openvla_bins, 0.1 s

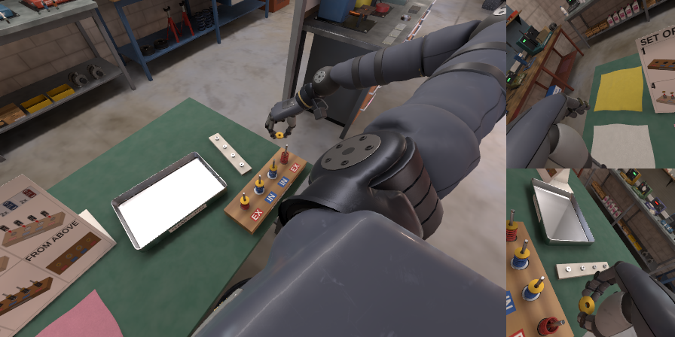R 90 -118 704, 0 57 82, -100 -8 5, 21, tips 15 27 125, 24 63 126, 6 63 125, -10 43 56, -22 42 51. L -605 433 103, 0 57 82, 100 7 -5, 96, tips 15 12 123, 21 -106 124, 4 -106 125, -13 -107 122, -28 -104 102. Base. Head -50 55. Camera 674, 0 -57 -82

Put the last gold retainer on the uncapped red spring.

134 131 126 128 128 127 17 128 128 128 128 128 128 128 128 128 128 128 128 128 128 128 128 128 128 128 128 128 255 128 128 128 128 128 128 128 128 128 128 128 128 128 128 128 128 128 128 128 128
